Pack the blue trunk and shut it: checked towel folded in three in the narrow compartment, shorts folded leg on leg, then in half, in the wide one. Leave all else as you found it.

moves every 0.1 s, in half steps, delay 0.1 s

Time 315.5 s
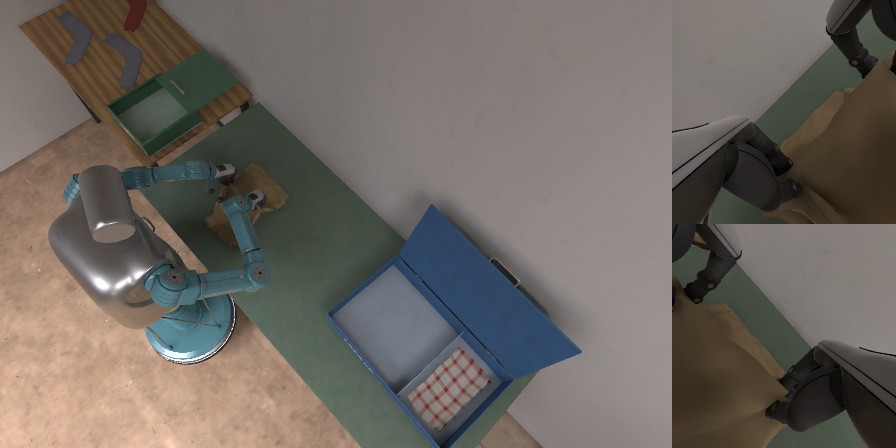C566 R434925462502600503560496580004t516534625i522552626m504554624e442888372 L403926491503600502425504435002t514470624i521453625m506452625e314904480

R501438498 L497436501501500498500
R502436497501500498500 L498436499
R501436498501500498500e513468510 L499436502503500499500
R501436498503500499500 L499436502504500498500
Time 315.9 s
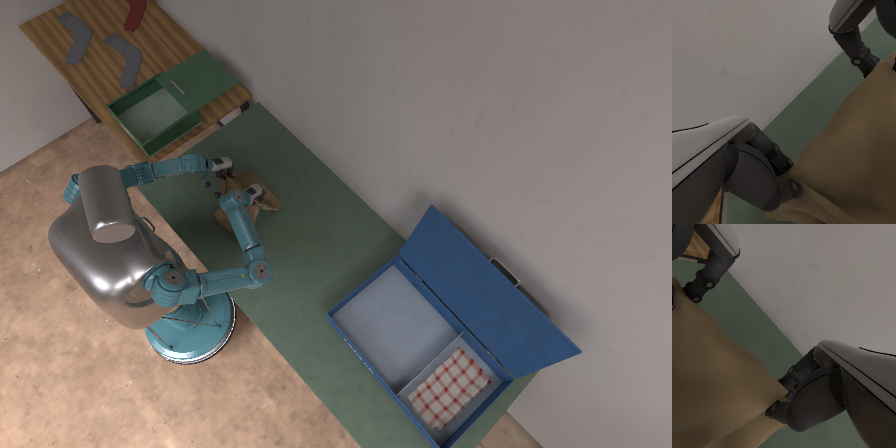C566 R434912462503600504560494580004t516534625i522552626m504554624e445883374 L403912491504600503425505435002t514470624i521453625m506452625e318900482

R503436499504500498500 L497436501
R502438497502500497500 L498438499502500497500
R501438498502500497500 L499438502504500498500t504466486e521472519
R501436498504500498500 L499436502504500498500
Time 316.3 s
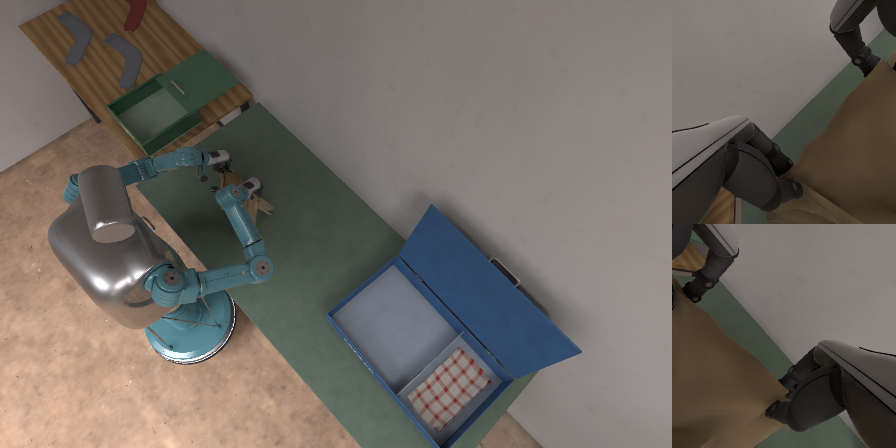C566 R434899461505600507560491579004t516534625i522552626m504554624e447877376 L403899491507600506425509435002t515470624i521453625m506452625e323895485

R501436498504500498500 L497436501504500498500
R503436499505500496500 L497436501505500496500
R502436501505500496500 L499436502505500496500
R502436501506500494500e507464511 L500436504506500494500
